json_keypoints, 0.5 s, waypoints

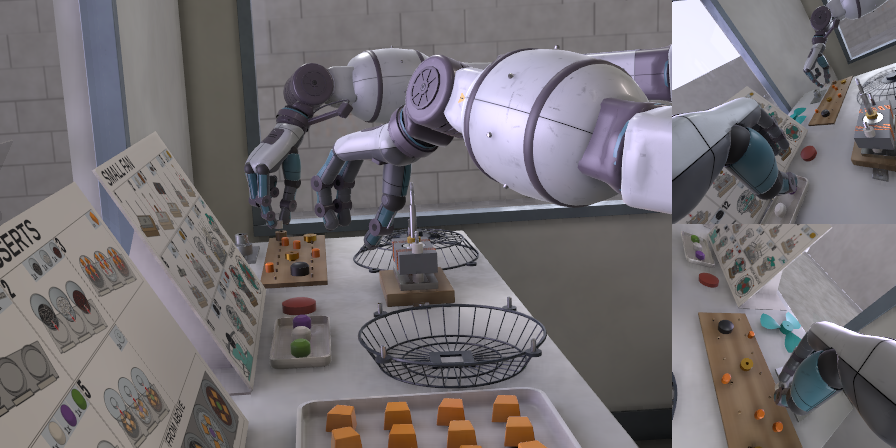R 904 -355 76, -1 -1 -100, 70 72 -1, 2, tips 21 41 153, 24 73 155, 9 55 81. L 744 97 147, 25 -24 -94, -69 64 -35, 40, tips 22 -28 153, 30 -88 154, 6 -88 154. Base. Camera 707 1263 386, 5 -98 -20, -100 -4 -5
{"right": {"points": [904.4, -353.6, 195.7, 895.7, -362.9, 75.9, 911.3, -346.8, 75.6], "thumb": [21.1, 41.0, 153.3], "index": [24.1, 72.5, 154.8], "middle": [8.9, 55.2, 80.8]}, "left": {"points": [714.3, 125.4, 259.1, 723.8, 116.2, 136.1, 765.1, 77.6, 156.9], "thumb": [21.6, -27.7, 153.3], "index": [29.6, -88.3, 154.4], "middle": [6.1, -88.4, 154.3]}, "base": [0.0, 0.0, 0.000]}

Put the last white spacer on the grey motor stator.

{"right": {"points": [777.1, -223.4, 241.3, 766.3, -232.5, 121.8, 782.3, -220.5, 121.1], "thumb": [22.3, 47.4, 151.8], "index": [24.8, 66.5, 153.9], "middle": [8.9, 55.2, 80.7]}, "left": {"points": [713.7, 125.6, 259.5, 723.4, 116.3, 136.5, 764.5, 78.0, 157.2], "thumb": [21.8, -27.7, 153.3], "index": [29.6, -87.6, 154.0], "middle": [6.1, -87.6, 154.5]}, "base": [-0.1, 0.0, 0.000]}
